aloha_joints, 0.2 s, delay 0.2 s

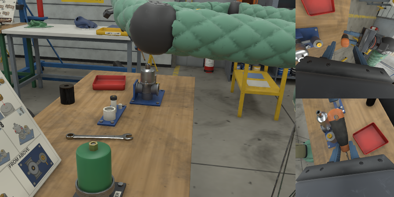R joints 94 53 -91 94 -55 66 124, 836 -214 189, -1 66 -75, 100 1 0, 26. L joints 97 26 -88 89 118 -55 57, 835 -131 269, 0 -70 -71, 0 -71 70, 55. Torso joints 568. Camera 399 1098 467, 27 -89 -36, -95 -30 2
[1.692, 0.456, -1.540, 1.560, 2.059, -0.961, 0.999, 0.50, 1.635, 0.921, -1.591, 1.643, -0.956, 1.143, 2.160, 0.24, 0.568]

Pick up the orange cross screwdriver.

[1.669, 0.404, -1.562, 1.545, 2.007, -0.916, 1.037, 0.50, 1.635, 0.921, -1.591, 1.642, -0.956, 1.143, 2.160, 0.00, 0.568]
